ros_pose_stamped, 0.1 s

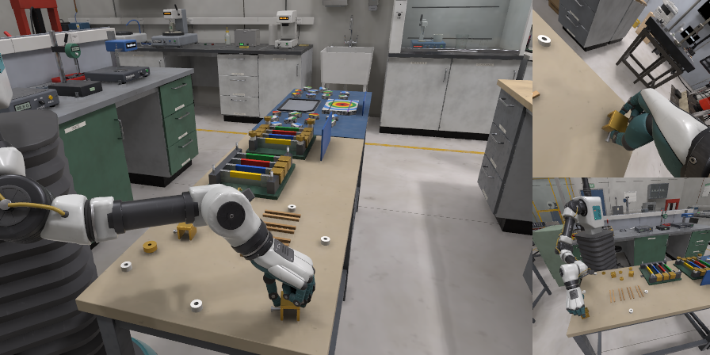R 466 -558 884, 0 0 -100, 85 -53 0, 17, tips 15 24 124, 15 69 125, 7 43 70, -10 40 62, -21 40 56. Base. Camera 191 -1001 1381, 42 80 -43, 88 -47 -1
pose: {position: {x: 0.4660, y: -0.5585, z: 0.8845}, orientation: {x: -0.874, y: -0.485, z: 0.001, w: 0.001}}
gripper: {position: 0.0171}
thumb: {thumb_x: 0.0152, thumb_y: 0.0238, thumb_z: 0.1243}
index: {index_x: 0.0155, index_y: 0.0686, index_z: 0.1252}
middle: {middle_x: 0.0067, middle_y: 0.0431, middle_z: 0.0700}
ring: {ring_x: -0.0098, ring_y: 0.0399, ring_z: 0.0621}
little: {little_x: -0.0208, little_y: 0.0396, little_z: 0.0557}
base: {forward: 0.0000, left: 0.0000, turn_left: 0.000}

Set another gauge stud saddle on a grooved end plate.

pose: {position: {x: 0.4660, y: -0.5585, z: 0.8849}, orientation: {x: -0.874, y: -0.485, z: 0.001, w: 0.001}}
gripper: {position: 0.0027}
thumb: {thumb_x: 0.0163, thumb_y: 0.0371, thumb_z: 0.1215}
index: {index_x: 0.0172, index_y: 0.0547, index_z: 0.1216}
middle: {middle_x: 0.0067, middle_y: 0.0431, middle_z: 0.0670}
ring: {ring_x: -0.0098, ring_y: 0.0399, ring_z: 0.0591}
little: {little_x: -0.0200, little_y: 0.0398, little_z: 0.0545}
base: {forward: -0.0001, left: 0.0001, turn_left: 0.000}
